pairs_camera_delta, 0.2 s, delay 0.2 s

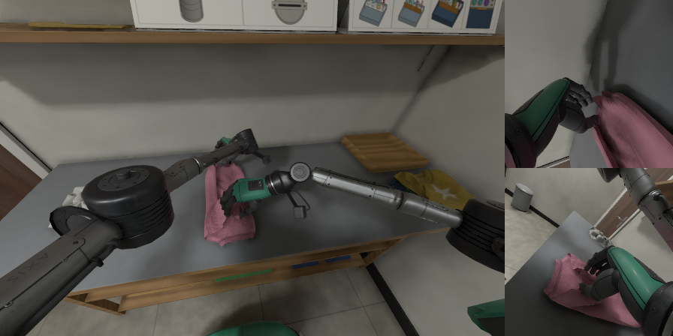R -50 132 493, -39 69 61, -92 -24 -31, 27, tips 15 26 124, 21 68 125, 4 68 125, -12 68 121, -27 70 109. L -123 -31 692, -63 57 53, -1 67 -74, 27, tips 15 -26 124, 21 -68 125, 4 -68 125, -13 -68 122, -28 -70 109. Base. Head -9 34. Camera 1281, 2 -73 -68

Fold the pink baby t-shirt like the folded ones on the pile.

R: position x=+23 y=-23 z=-14 rotation rx=-0.1 ry=+4.9 rz=+1.1 grip=-1 thumb thumb_x=+0 thumb_y=+0 thumb_z=+0 index index_x=+0 index_y=+0 index_z=+0 middle middle_x=+0 middle_y=+0 middle_z=+0 ring ring_x=+0 ring_y=+0 ring_z=+0 little little_x=+0 little_y=+0 little_z=+0 | L: position x=+6 y=-17 z=-17 rotation rx=+0.0 ry=+4.1 rz=-5.1 thumb thumb_x=+0 thumb_y=+0 thumb_z=+0 index index_x=+0 index_y=-1 index_z=+0 middle middle_x=+0 middle_y=+0 middle_z=+0 ring ring_x=+0 ring_y=+0 ring_z=+0 little little_x=+0 little_y=+0 little_z=+0 | base forward=+0 left=+0 turn_left=+0.0 | head pan=-0.1 tilt=+0.0
